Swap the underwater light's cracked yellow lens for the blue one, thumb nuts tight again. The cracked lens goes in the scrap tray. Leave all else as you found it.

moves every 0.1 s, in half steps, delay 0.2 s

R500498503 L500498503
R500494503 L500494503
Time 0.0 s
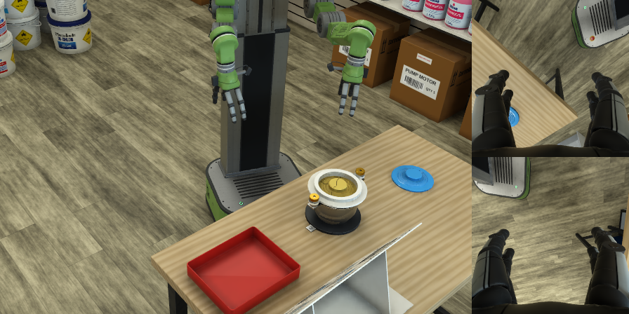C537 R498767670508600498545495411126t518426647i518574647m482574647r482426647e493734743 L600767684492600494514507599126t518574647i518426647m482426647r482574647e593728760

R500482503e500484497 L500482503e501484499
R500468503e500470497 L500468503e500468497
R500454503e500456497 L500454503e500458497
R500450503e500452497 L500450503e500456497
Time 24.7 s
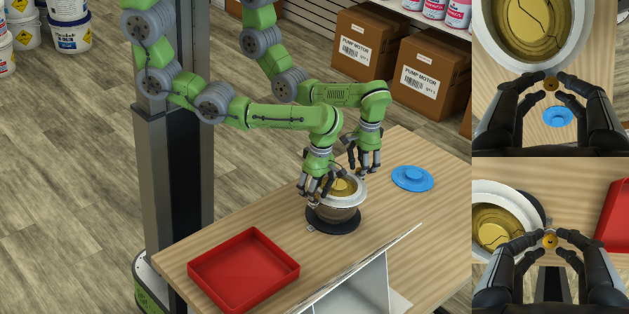C537 R560768561500600500415500448017t518484646i518516646m482516647r482483647e488712590 L598768592499600500484500599016t518516646i518484647m482485647r482516646e546726645

R496498502500610500500 L496498502500606500500
R499498501500610500500 L496498502500606500500
R499498501500610500500 L497498500500608500500
R497498500500610500500 L497498500499608499500
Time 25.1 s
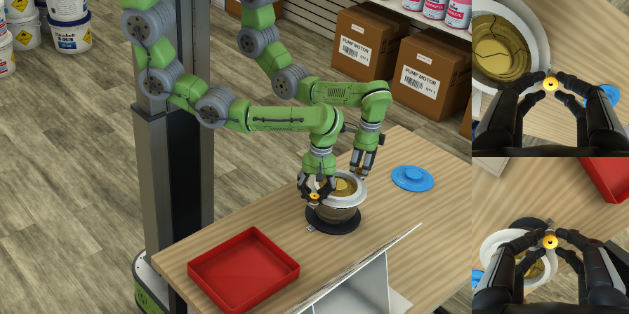C537 R560768561500600500408500539015t518485647i518516646m482516647r482484647e489715590 L598768592499600500569500572016t518516646i518484647m482484647r482515647e545724645

R497498500500610500500 L497498500499608499500
R497498500500610500500 L496498502501608499500
R497500500500610500500 L499498501501606499500e501480499
R497498500500608500500 L499498501500606500500
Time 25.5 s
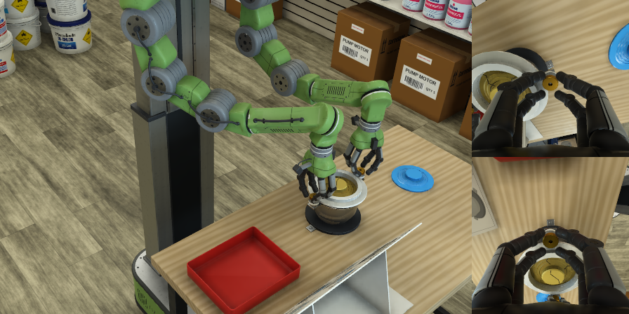C537 R560768561500600500458500591015t518485647i518516646m482516647r482484647e489718590 L598768592500600500600500508016t518516646i518484647m482484647r482515647e545721646

R496498502500608500500 L497498500500608500500
R497500503500610500500 L496498502500608500500
R499498501500610500500 L497498500499606499500
R497498500500610500500 L499498501499608499500
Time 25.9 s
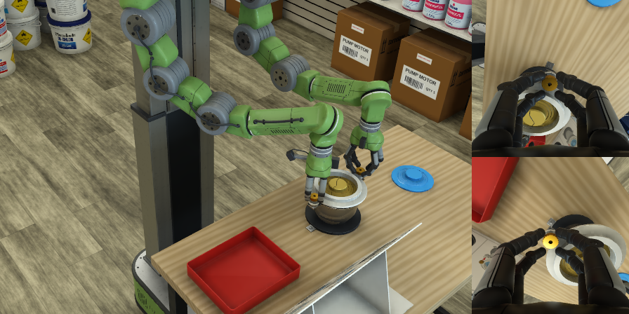C537 R560768561500600500549500587015t518485647i518516646m482516647r482484647e489720590 L598768592500600500567500425016t518516646i518484647m482484647r482515647e544717646

R497498500500610500500 L497498503500608500500
R497498500500610500500 L497498500500606500500
R497500500500610500500 L497498500500606500500
R497500500500610500500 L497498500500608500500
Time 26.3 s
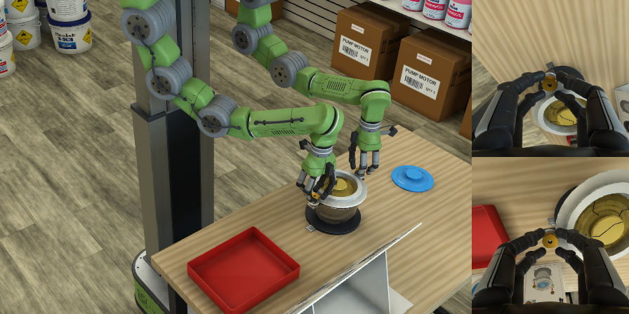C537 R560768561500600500595500532015t518485647i518516646m482516647r482484647e490722589 L598768592500600500501500400016t518516646i518484647m482484647r482515647e544714646

R496498502501608499500 L497498500499608499500e500480500
R497500500499608499500 L499500501499608499500
R496504502500606500500 L497502503500604500500
R497504503500590500500 L496504502500586500500
